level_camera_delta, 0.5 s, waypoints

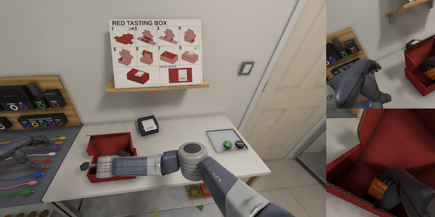R -221 639 370, 0 100 2, -8 -2 100, 55, tips 15 10 124, 21 80 125, 4 80 125, -12 80 122, -27 76 110. L -483 460 321, 34 92 21, 5 20 -98, 80, tips 15 0 125, 21 -94 125, 4 -94 125, -13 -94 122, -27 -94 107. Base. Head -7 36. Camera 1477, 0 58 81, 100 0 0

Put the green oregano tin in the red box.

R500500500500500500506t500498500i500504500m500505500r500506500l500511500 L500500500500500500499t500500500i500500500m500500500r500500500l500499500 B500500500
